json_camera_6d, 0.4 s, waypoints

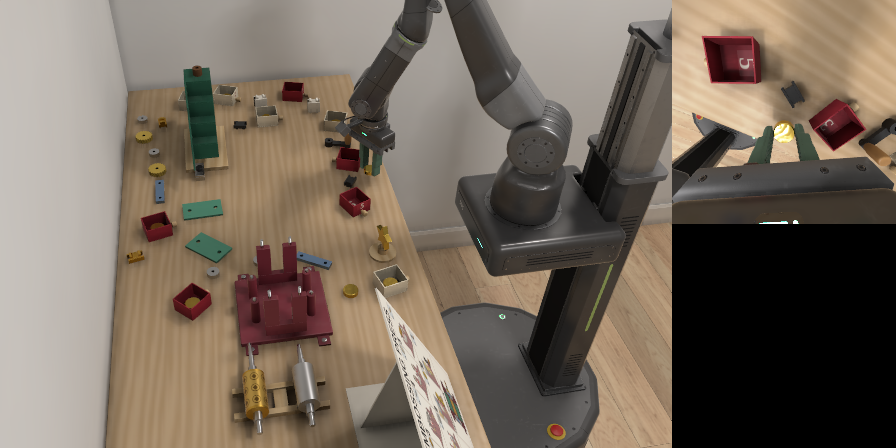R 83 -140 1732, -1 74 67, -65 -51 56, 30. Base. Camera 1097, 2 -74 -67
{"arm": {"position": [0.083, -0.140, 1.732], "rotation": [-0.756, 0.430, -0.494, -0.654, -0.512, 0.556], "gripper": 0.030}, "base": [0.000, 0.000, 0.000]}

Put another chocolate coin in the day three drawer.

{"arm": {"position": [0.042, -0.194, 1.752], "rotation": [-0.756, 0.428, -0.496, -0.655, -0.520, 0.549], "gripper": 0.027}, "base": [0.000, 0.000, 0.000]}
